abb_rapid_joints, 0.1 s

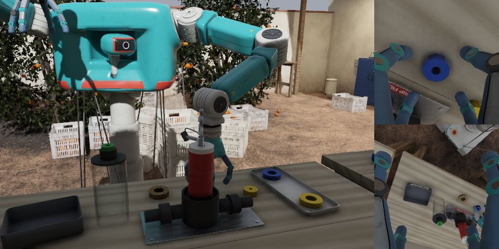R joints 100 49 -60 111 114 -102 -2, 351 -114 427, -1 0 -100, 0 100 0, 126, tips 0 -73 123, 72 0 123, 0 72 123, -72 0 123. L joints 52 63 -78 99 73 -65 55, 413 336 35, -1 -1 -100, -99 -10 1, 77, tips 0 45 123, 45 0 123, 0 -46 123, -46 0 123. Torso joints 491. Base. Camera 1149 318 386, -97 -5 -26, -5 100 0
T_ROB_R: MoveAbsJ [100.1,48.9,-59.6,111.2,113.9,-101.8,-1.8], vmax, fine, tool0;
T_ROB_R: g_MoveTo 126.1;
T_ROB_R: Set_thumb [0.0,-72.5,123.2];
T_ROB_R: Set_index [72.4,0.0,123.3];
T_ROB_R: Set_middle [0.0,72.4,123.3];
T_ROB_R: Set_ring [-72.4,0.0,123.3];
T_ROB_L: MoveAbsJ [52.2,63.1,-77.9,99.3,73.3,-65.1,55.5], vmax, fine, tool0;
T_ROB_L: g_MoveTo 77.1;
T_ROB_L: Set_thumb [0.0,45.0,123.4];
T_ROB_L: Set_index [45.2,0.0,122.9];
T_ROB_L: Set_middle [0.0,-45.5,123.0];
T_ROB_L: Set_ring [-45.6,0.0,123.1];
Set_torso [490.7];
Set_base [0.0,0.0,0.0];

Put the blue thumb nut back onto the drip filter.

T_ROB_L: MoveAbsJ [50.8,61.5,-78.4,97.1,71.9,-63.5,55.1], vmax, fine, tool0;
T_ROB_L: g_MoveTo 62.8;
T_ROB_L: Set_thumb [0.0,40.0,123.4];
T_ROB_L: Set_index [33.2,0.0,122.9];
T_ROB_L: Set_middle [0.0,-33.5,123.0];
T_ROB_L: Set_ring [-33.6,0.0,123.1];
Set_base [0.2,0.0,0.0];
